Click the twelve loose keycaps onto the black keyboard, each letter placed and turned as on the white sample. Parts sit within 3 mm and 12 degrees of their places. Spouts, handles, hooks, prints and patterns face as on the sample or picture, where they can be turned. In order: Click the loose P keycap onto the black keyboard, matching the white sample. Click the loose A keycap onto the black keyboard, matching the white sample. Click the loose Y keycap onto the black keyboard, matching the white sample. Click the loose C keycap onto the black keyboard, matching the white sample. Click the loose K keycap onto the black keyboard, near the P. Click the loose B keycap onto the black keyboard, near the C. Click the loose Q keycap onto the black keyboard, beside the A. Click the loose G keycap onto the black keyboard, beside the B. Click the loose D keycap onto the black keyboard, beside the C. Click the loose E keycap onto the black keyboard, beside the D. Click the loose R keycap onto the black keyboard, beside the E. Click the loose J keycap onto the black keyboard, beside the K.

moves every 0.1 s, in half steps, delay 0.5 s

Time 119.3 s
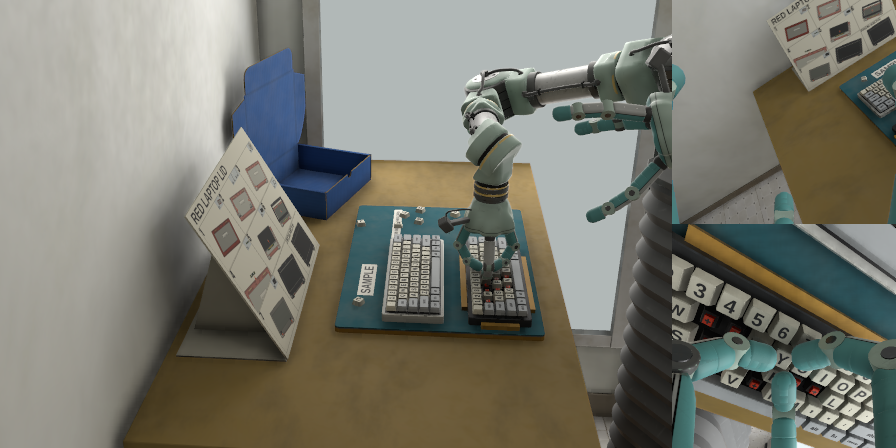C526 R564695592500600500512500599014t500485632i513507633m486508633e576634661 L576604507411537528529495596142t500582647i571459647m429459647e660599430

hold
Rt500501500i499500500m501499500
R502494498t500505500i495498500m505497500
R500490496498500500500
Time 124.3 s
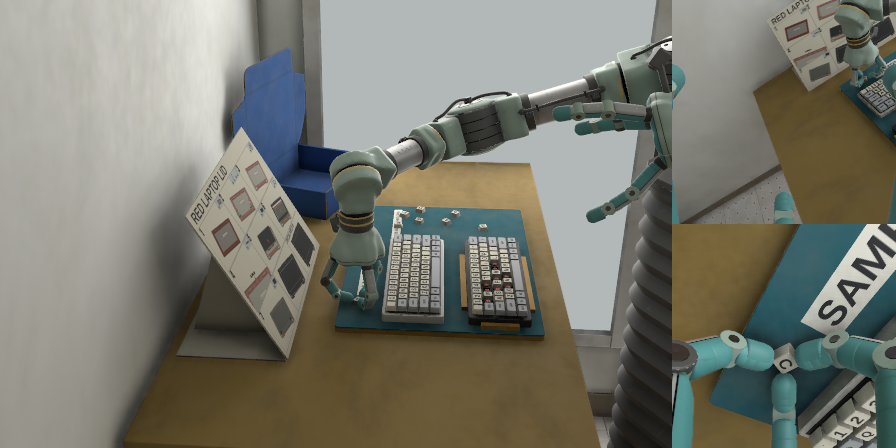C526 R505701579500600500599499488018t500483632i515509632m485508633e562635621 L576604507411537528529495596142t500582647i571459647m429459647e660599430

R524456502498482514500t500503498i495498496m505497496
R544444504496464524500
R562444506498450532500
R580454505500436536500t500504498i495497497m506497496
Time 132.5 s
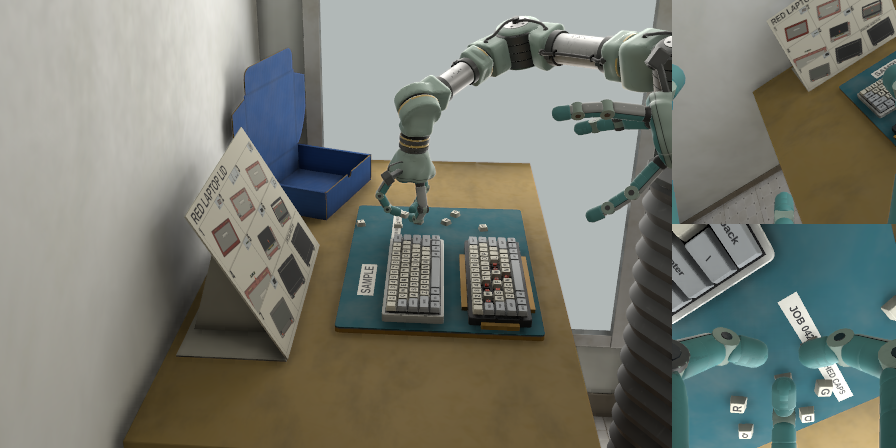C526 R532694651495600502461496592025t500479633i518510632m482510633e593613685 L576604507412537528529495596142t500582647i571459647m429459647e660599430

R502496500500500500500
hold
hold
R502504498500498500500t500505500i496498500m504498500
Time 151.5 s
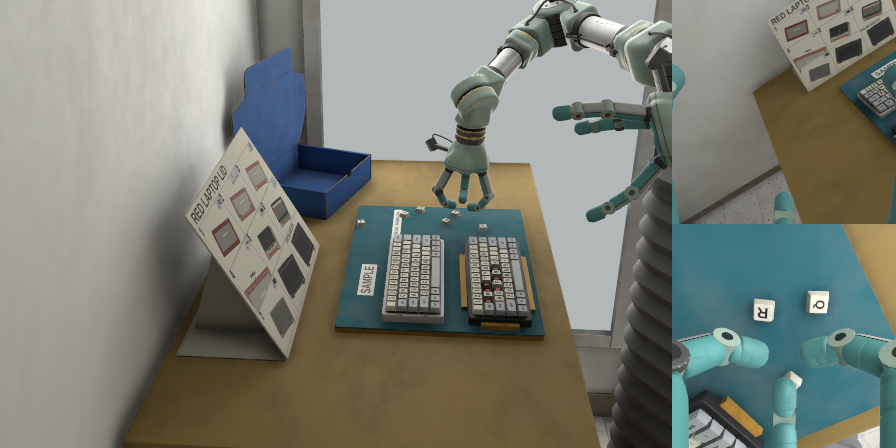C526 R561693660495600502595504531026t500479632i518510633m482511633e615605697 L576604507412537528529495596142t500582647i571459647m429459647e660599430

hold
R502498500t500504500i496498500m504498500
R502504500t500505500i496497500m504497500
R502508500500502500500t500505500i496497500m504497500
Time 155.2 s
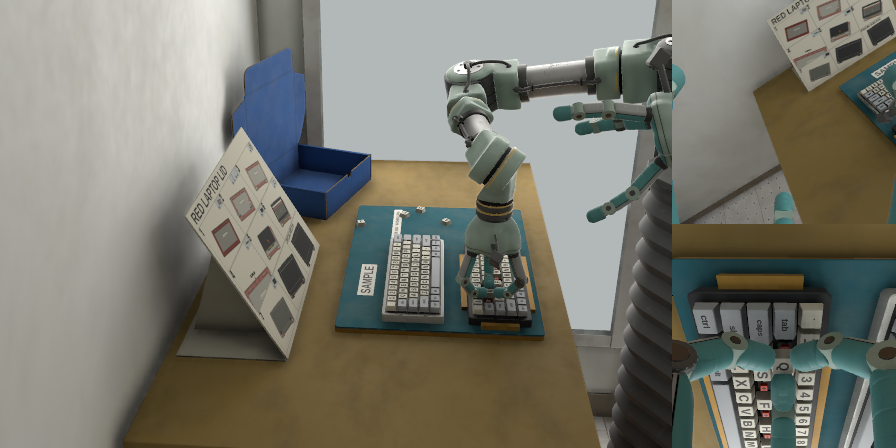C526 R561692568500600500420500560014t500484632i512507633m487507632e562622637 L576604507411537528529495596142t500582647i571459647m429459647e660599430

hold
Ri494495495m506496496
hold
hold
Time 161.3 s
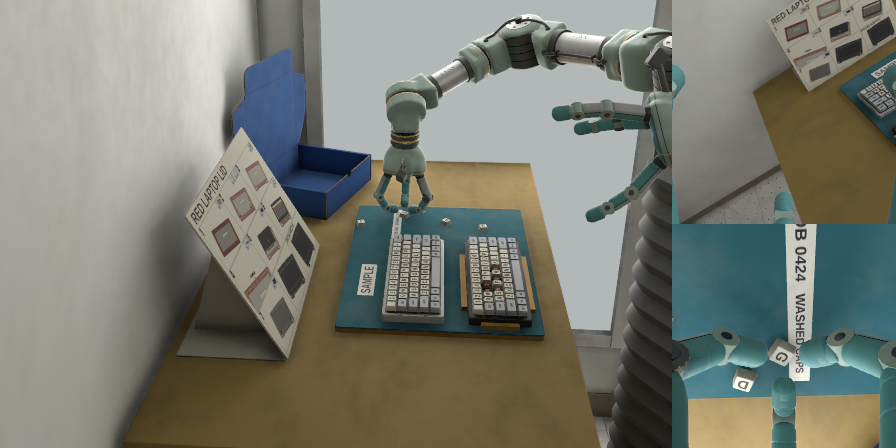C526 R533699668500600499422500563026t500479633i518510633m482510633e595613687 L576604507412537528529495596142t500582647i571459647m429459647e660599430

R502496496
hold
hold
hold
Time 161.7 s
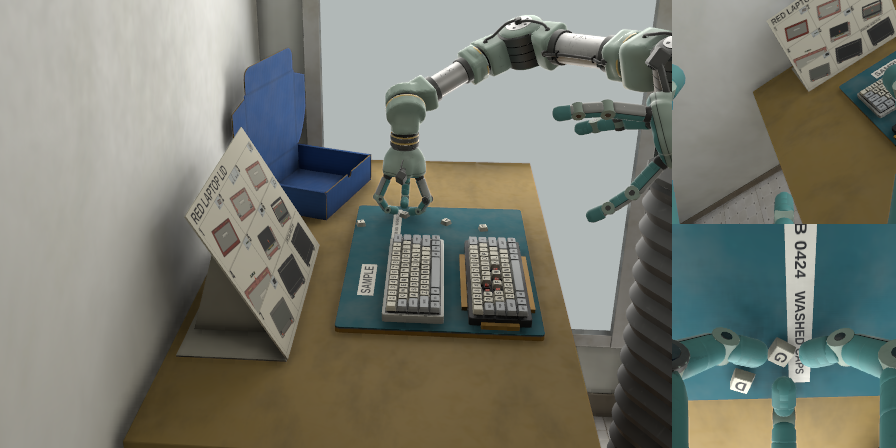C526 R533699669500600500422500563026t500479633i518510633m482510633e595613687 L576604507411537528529495596142t500582647i571459647m429459647e660599430

hold
R504504500t500506500i495498500m505497500
R504512502
Rt500505500i495497500
Rt500504500i495497500m505497500
Rt500499500i496497500m505497500
Rt500500499i498499499m502499499
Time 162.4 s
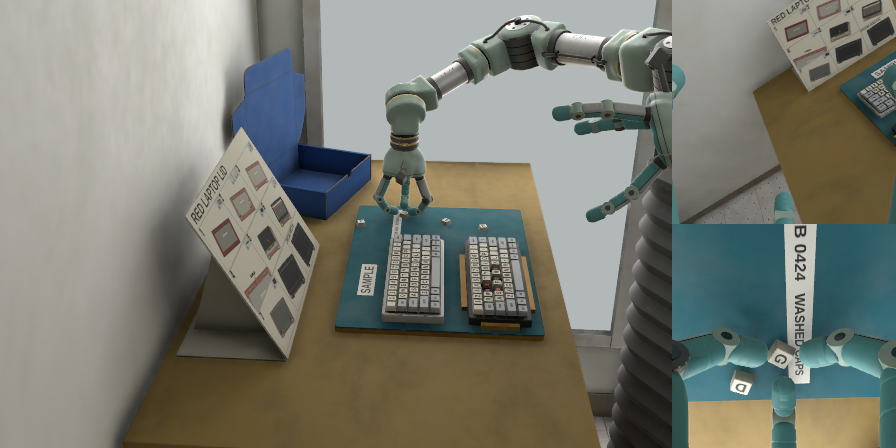C526 R532699668500600500422500563026t500479633i518510633m482510633e595613686 L576604507412537528529495596142t500582647i571459647m429459647e660599430

Rt500503497i495498496m505498496
R504496496502500500500t500505497i493496494m507496494
R508476488504498504500t500505497i492496494m508496494
R516454472506494510500
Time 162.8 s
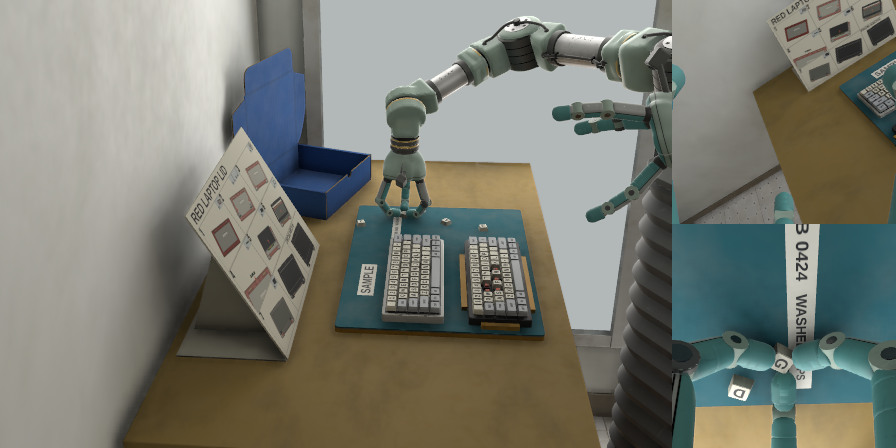C526 R533701669500600500422500563015t500484633i513508633m487508633e595614686 L576604507412537528529495596142t500582647i571459647m429459647e660599430

R528440448506490516500
R541438420508484522500
R551450396510480526500
R559462378510476526500
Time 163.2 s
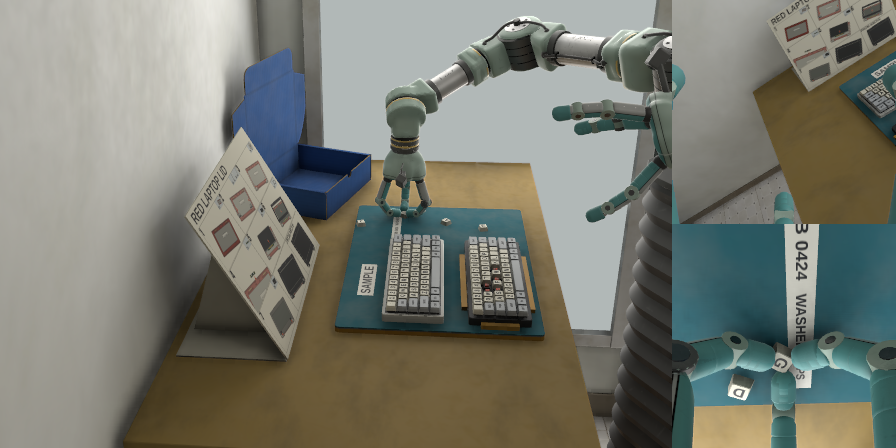C526 R533701669500600500422500563014t500484632i513507633m487507633e595614686 L576604507412537528529495596142t500582647i571459647m429459647e660599430

R561476368506474524500
R563486366504472520500
R563494368500472512500e452512468
R563496368498474504500e438512454
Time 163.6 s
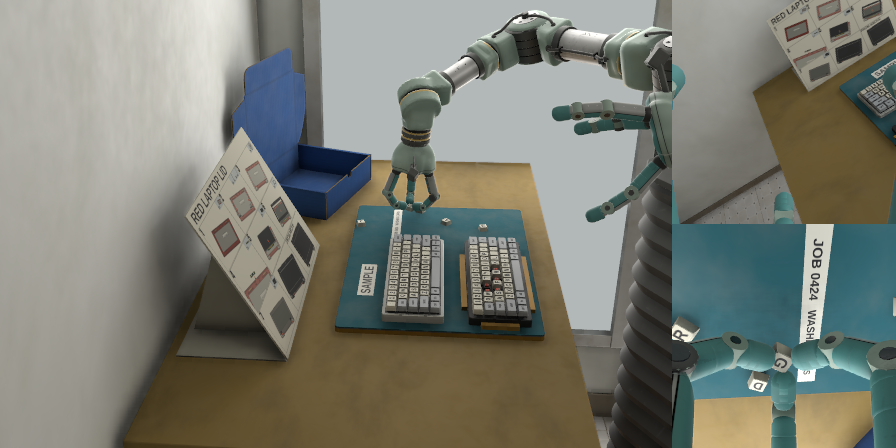C526 R536693661492600504419491558014t500484632i513507633m487507633e600611690 L576604507412537528529495596142t500582647i571459647m429459647e660599430

R561496368496474496500
R561498368496474488500
R561502370498472480500
R559504370498472474500
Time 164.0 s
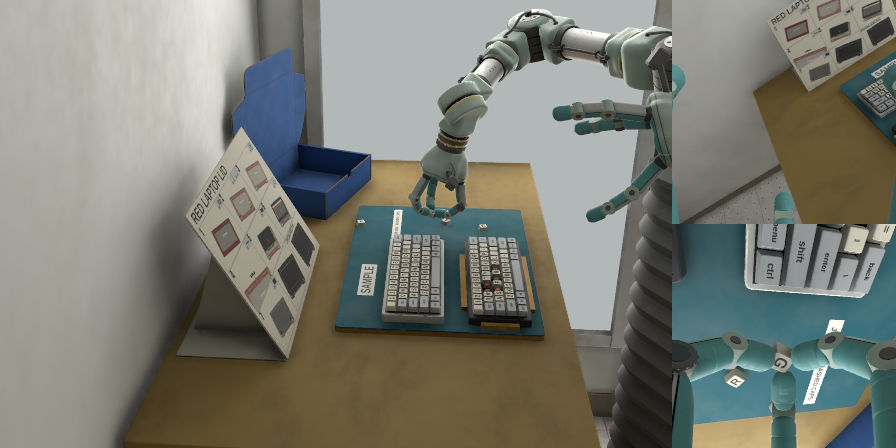C526 R545688639476597507414476545014t500484632i513507633m487507633e599611689 L576604507412537528529495596142t500582647i571459647m429459647e660599430

R553508380502474472500
R547512392502478472500
R535516420504484476500
R526516446504490482500
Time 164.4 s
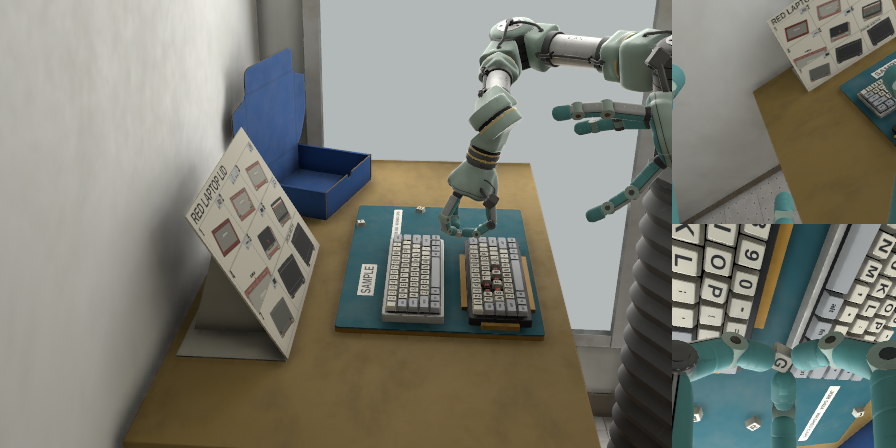C526 R555688616476597501408477531014t500484632i513507633m487507633e588614681 L576604507411537528529495596142t500582647i571459647m429459647e660599430

R514512472
R508504490500498494500
hold
hold
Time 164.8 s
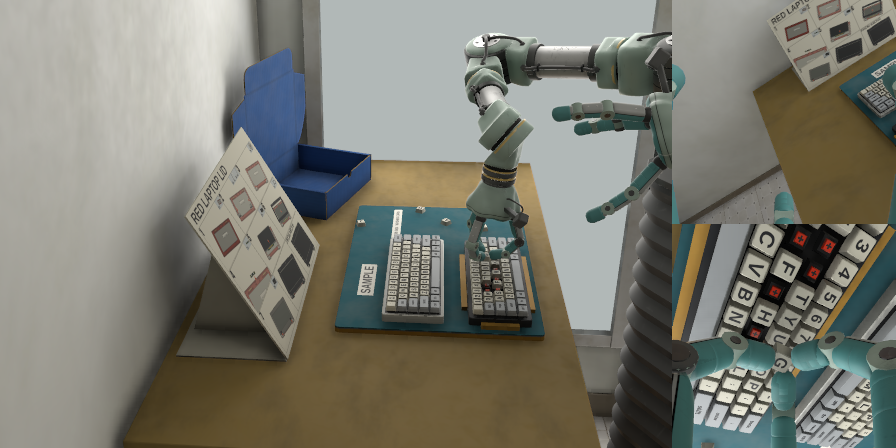C526 R564690595491600499402492516014t500484632i513507633m487507633e574617664 L576604507412537528529495596142t500582647i571459647m429459647e660599430

R502498500
Rt500504498i492496493
hold
R502500500500498502500
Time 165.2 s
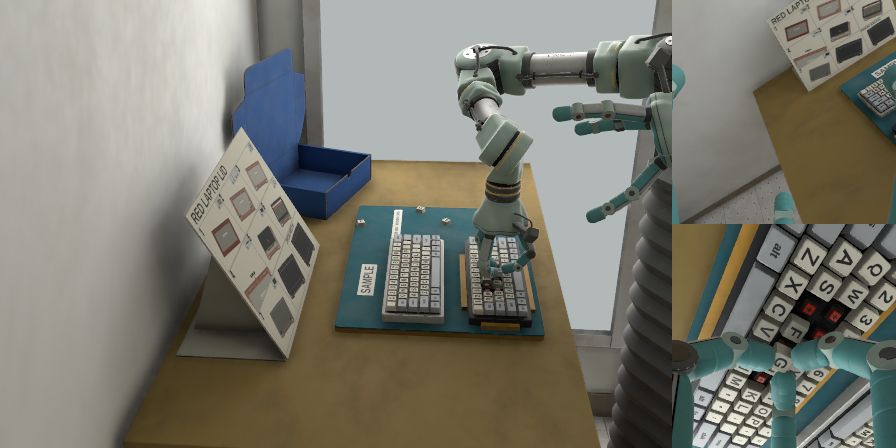C526 R568693587500600501401500512014t500484632i513507633m487507633e569620656 L576604507411537528529495596142t500582647i571459647m429459647e660599430

R500506500500496502500
R500510500500494500500
R500510500
R502508500500498500500
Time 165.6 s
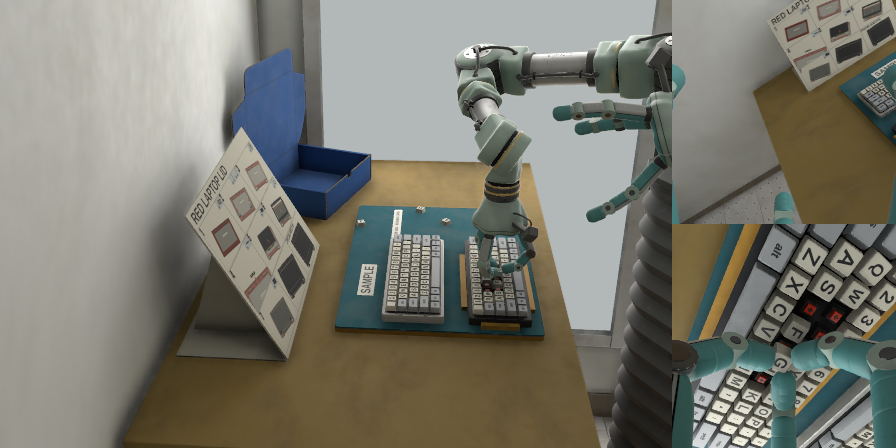C526 R568693588500600500401500512014t500484632i513507633m487507633e569620656 L576604507411537528529495596142t500582647i571459647m429459647e660599430

hold
hold
hold
Rt500503498i494497496m506496495
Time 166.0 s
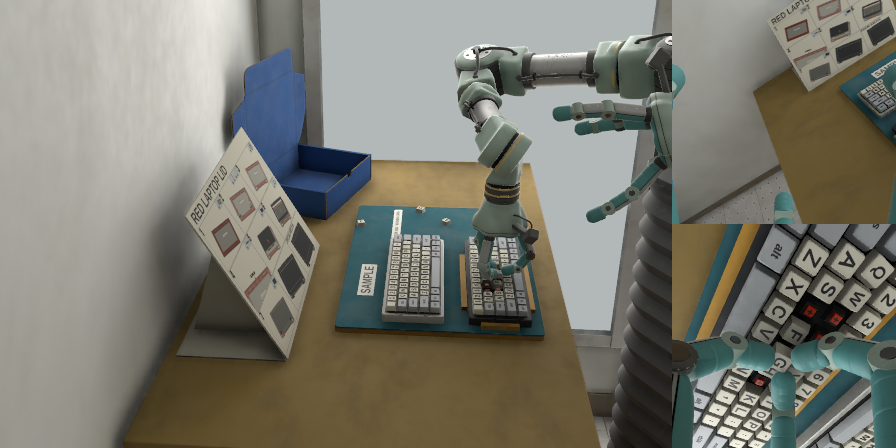C526 R567694587500600500400500510014t500484633i513507632m487507633e569620656 L576604507411537528529495596142t500582647i571459647m429459647e660599430

Rt500501500i498499499m502499499
Rt500499500i501500500m499500500
Rt500498500i502501500m498501500
hold
Rt500499500m498502500
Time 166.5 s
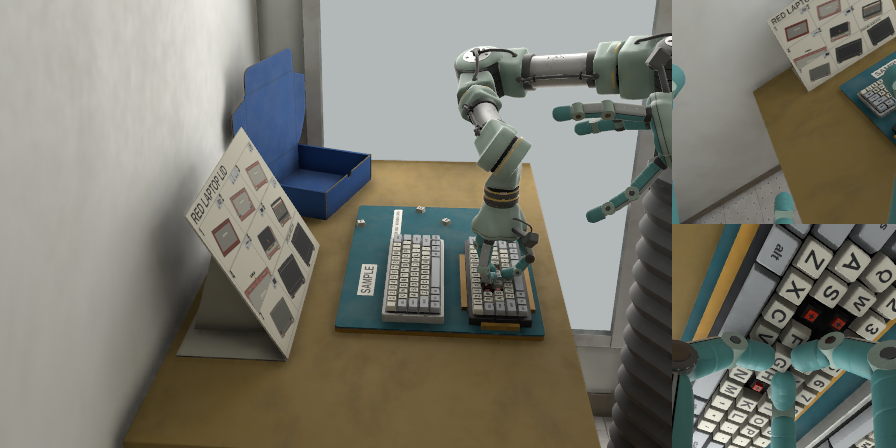C526 R567695587500600500400500509014t500484633i513507632m487507633e569621656 L576604507411537528529495596142t500582647i571459647m429459647e660599430

Ri501501500
hold
hold
hold
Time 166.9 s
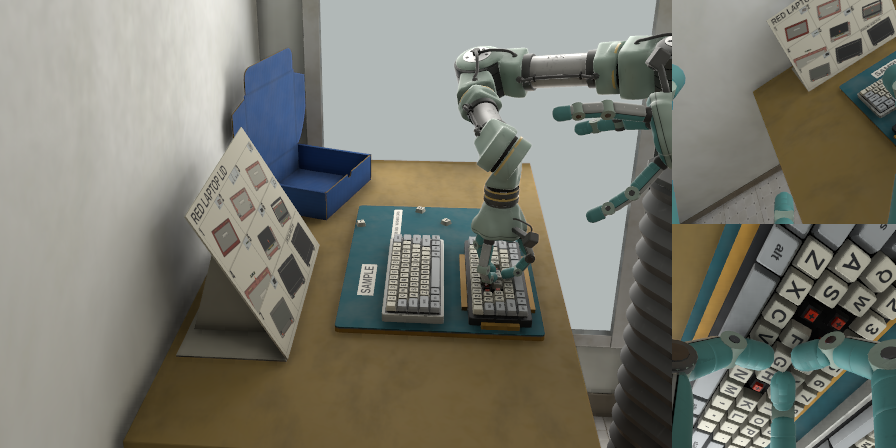C526 R567695587500600500400500509016t500483633i513507632m487507633e569621656 L576604507411537528529495596142t500582647i571459647m429459647e660599430

hold
R502498502
hold
hold
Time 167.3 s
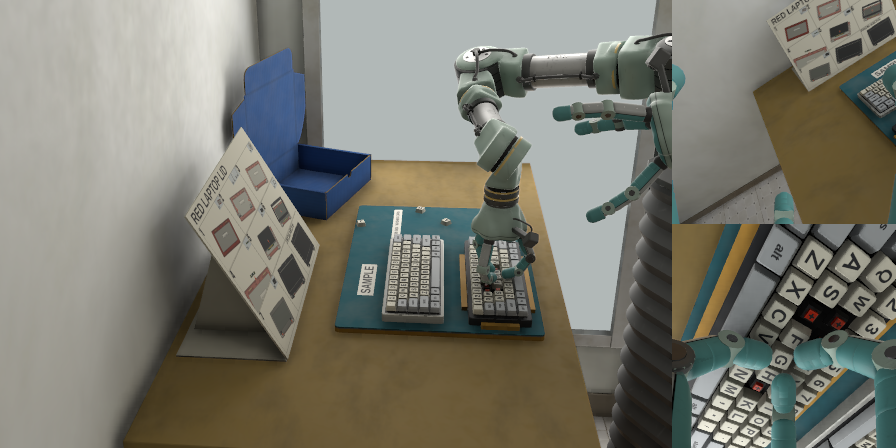C526 R567695587500600500400500509019t500482633i515508632m485509633e569621656 L576604507411537528529495596142t500582647i571459647m429459647e660599430

hold
hold
R504492500t500506500i496498500m505497500
R506488500
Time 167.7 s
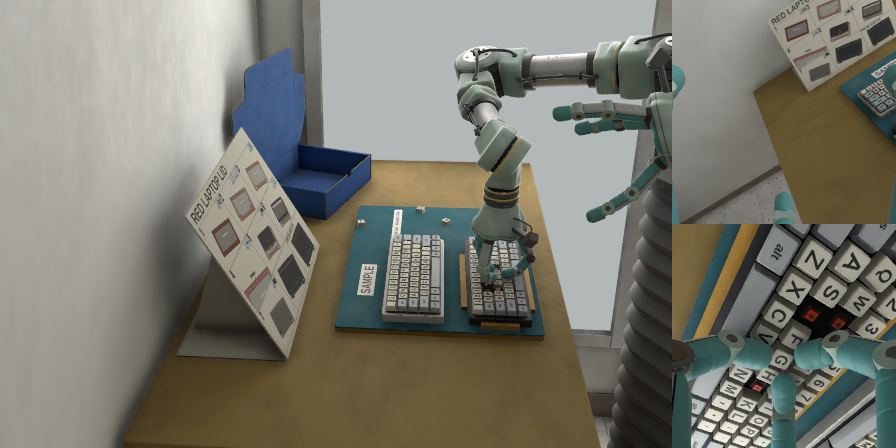C526 R567695587500600500400500509019t500482633i515508632m485509633e569621656 L576604507411537528529495596142t500582647i571459647m429459647e660599430

R504490498t500505500i496498500
R504496498t500505500i496498500m505497500
R502504500t500505500i496498500m505497500
R502510500t500505500i496498500m505497500
R502526500t500505500i496498500m505497500
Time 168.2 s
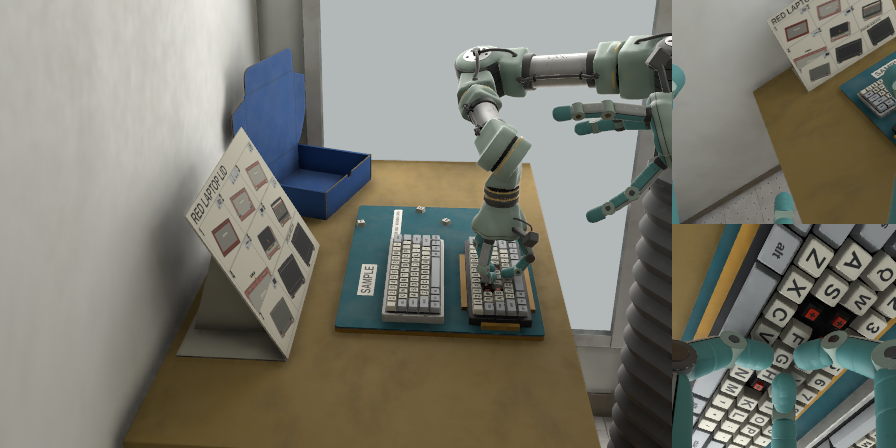C526 R567695588500600500400500509015t500485633i514508632m487508633e569621656 L576604507411537528529495596142t500582647i571459647m429459647e660599430

R502538500i496497500
R502540500t500501499i499499499m502499499
Rt500503498i497498497m505497497
R502538502t500505498i494496496m507496496
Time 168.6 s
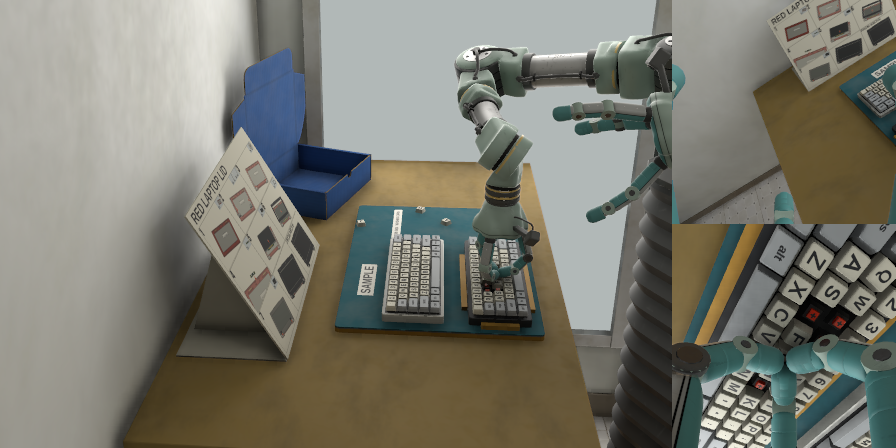C526 R568695587500600500400500509003t500492633i509505633m492504633e569620656 L576604507411537528529495596142t500582647i571459647m429459647e660599430

Rt500505498i493495496m509495496
R502534502t500505499i493495497
R502528502i494496498m508496498
R504498502t500500501i498498500m503499500
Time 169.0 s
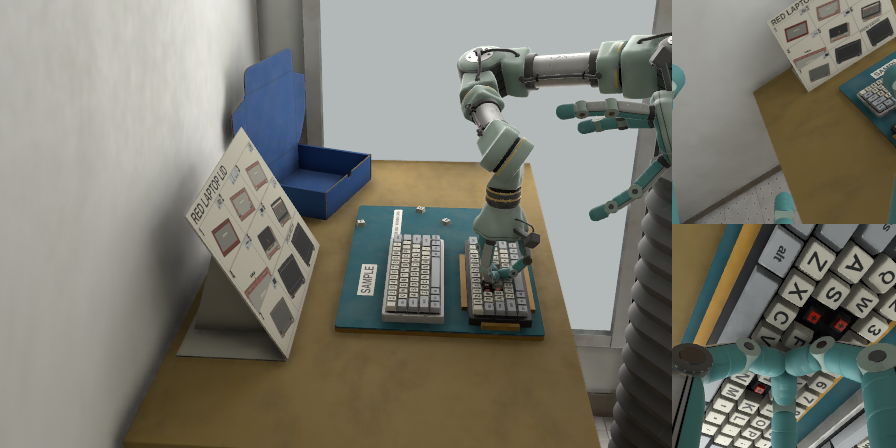C526 R568696587499600499400499509000t500493631i507505631m493505631e569621656 L577604507411536528529495596142t500582647i571459647m429459647e660599430

R502466504t500492502i505503502m495504502
R500456514500508502500t500486504i510506503m490507503
R496456528498518508500t500487503i510506502m489507502
R490470558496538514500t500493501
R481478586494558520500
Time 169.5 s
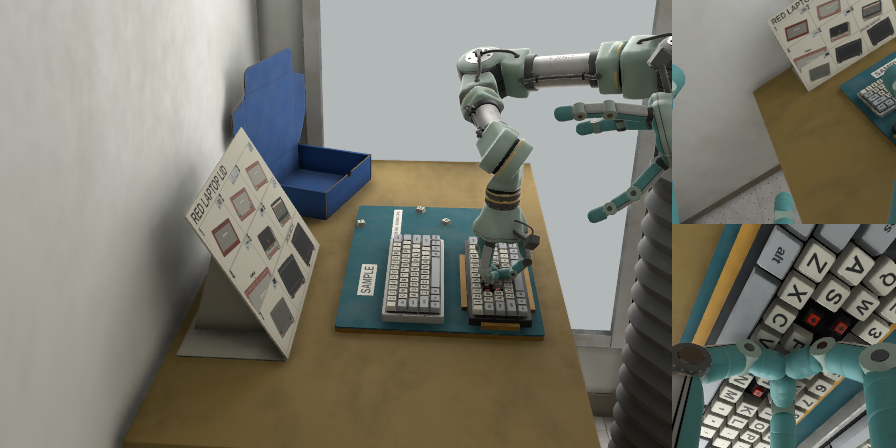C526 R568696587499600499400499509000t500494629i507505629m493503629e569622656 L576604507411537529529495596142t500582647i571459647m429459647e660600430

R471484614492576522500
R463490630492588522500i501500500
R461494638492594518500
R459496640492596516500
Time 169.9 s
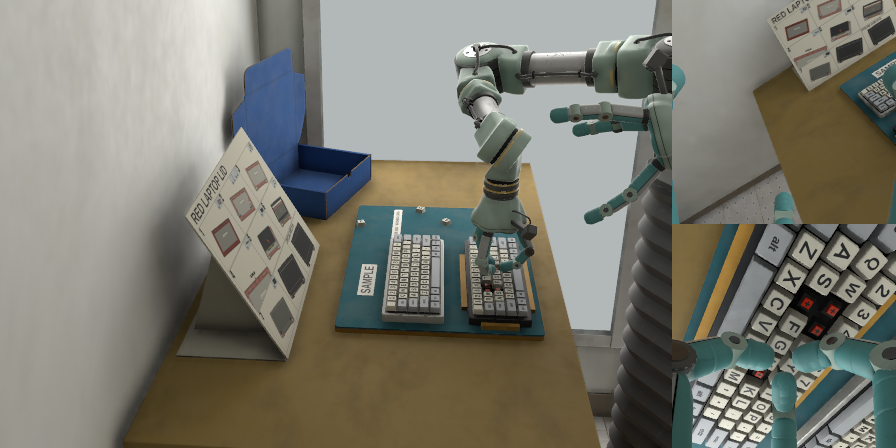C526 R567691589498600500401498513019t500482633i515509632m485509632e570619658 L575605506412537529529495596142t500582647i571459647m429459647e660599430

R459496640492596512500
R457496640490596506500
R459498640488596500500
R457500640486596494500
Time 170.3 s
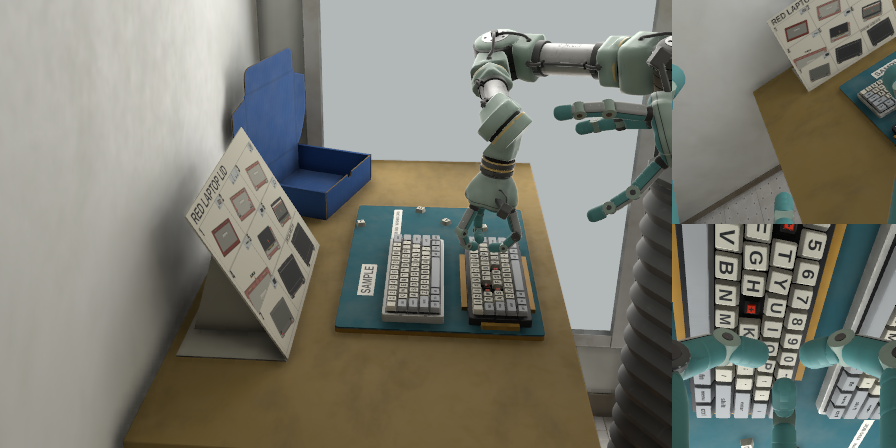C526 R562688606486599499415489551026t500479633i518510633m482511633e582616675 L576604507411537529529495596142t500582647i571459647m429459647e660599430

R457506640486594490500
R457512638486594486500
R459524628486588484500
R465536614488578484500
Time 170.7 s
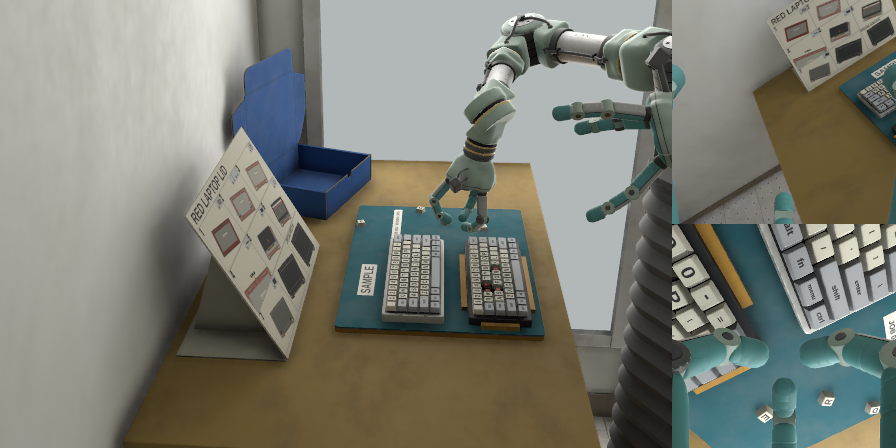C526 R555688631480598504458487590026t500479633i518510633m482511633e598612689 L576604507412537528529495596142t500582647i571459647m429459647e660599430

R475544586490558486500
R482546558494540488500
R492532530
R498516512498508498500
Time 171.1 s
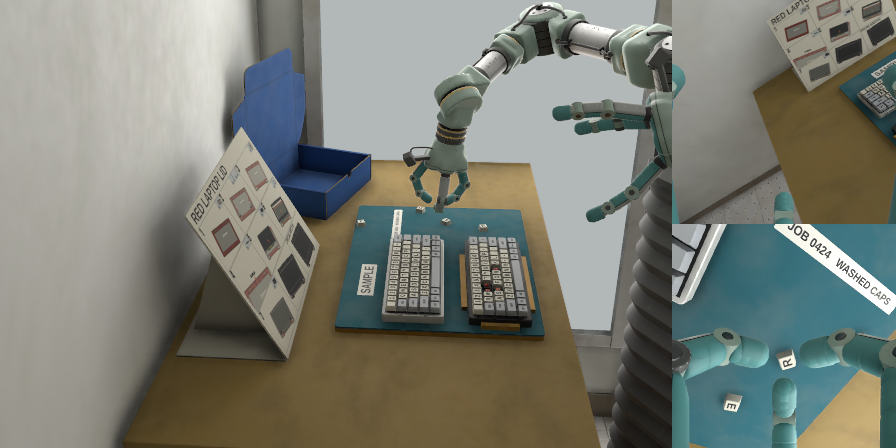C526 R547689656488599505513496599026t500479633i518510633m482511633e607608694 L576604507412537528529495596142t500582647i571459647m429459647e660599430

hold
hold
hold
R502496498
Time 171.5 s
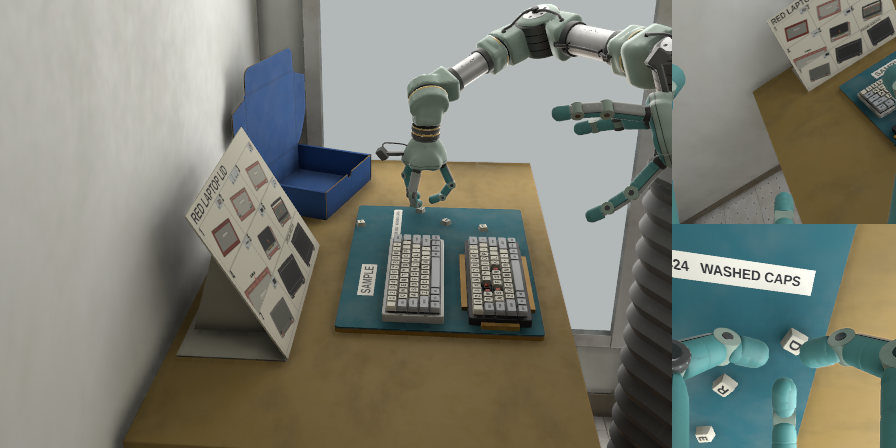C526 R542697673499600501551500586026t500479633i518510633m482511633e605610693 L576604507412537528529495596142t500582647i571459647m429459647e660599430

hold
R502496496
hold
R502496496
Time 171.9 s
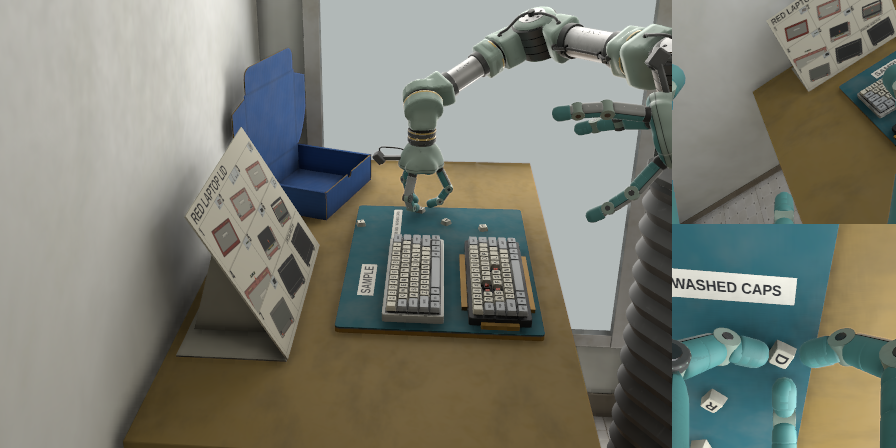C526 R542699674500600500554500584026t500479633i518510633m482511633e604610692 L576604507412537528529495596142t500582647i571459647m429459647e660599430

hold
hold
hold
R504504500t500504500i496498500m504498500
R506512502t500505500m504497500
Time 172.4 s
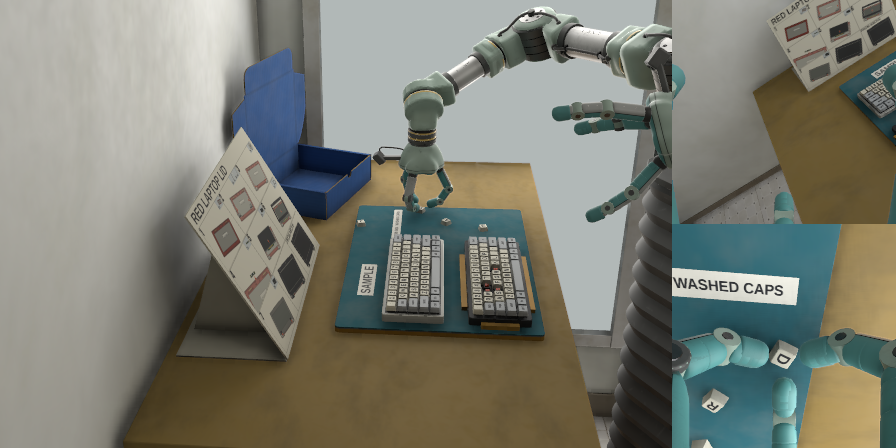C526 R542699674500600500554500584026t500479633i518510633m482511633e604610692 L576604507412537528529495596142t500582647i571459647m429459647e660599430

Rt500505500i496498500m504497500
Rt500504500i496497500m504497500
Rt500504500i496497500m504498500
Rt500504500i496497500m505498500
Rt500501498i497499498m503499498
R504494498500498500500t500503496i495497495m505497495
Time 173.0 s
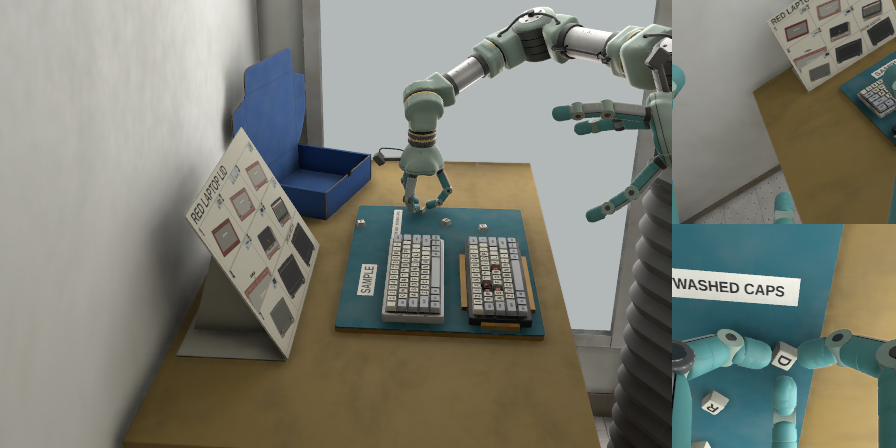C526 R542700674500600500554500584020t500483633i516509633m484509633e603611692 L576604507412537528529495596142t500582647i571459647m429459647e660599430

R506478486502490502500t500504495i492496493m508496493
R512456468504480504500t500504497
R520440436506462508500i492496495m508496495
R529438406506444510500
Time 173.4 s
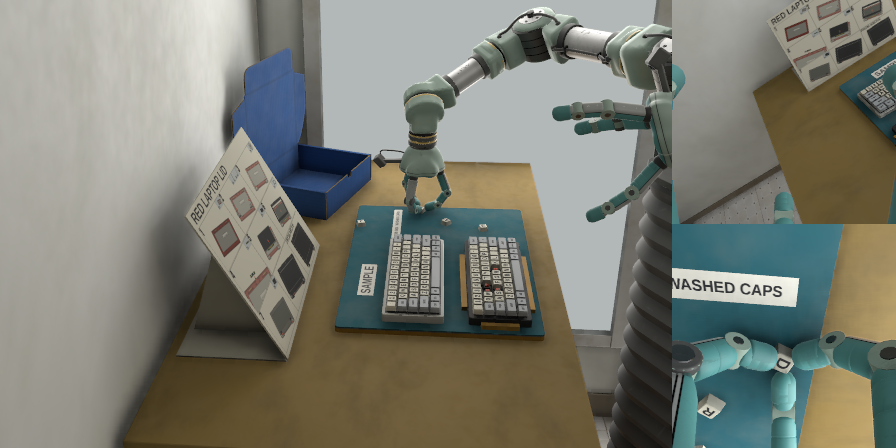C526 R542701674499600500554500584014t500486634i513507634m486508634e603611692 L576604507411537528529495596142t500582647i571459647m429459647e660599430

R537450376508426512500
R541462356510414512500
R543476346510408510500
R543486344508406508500
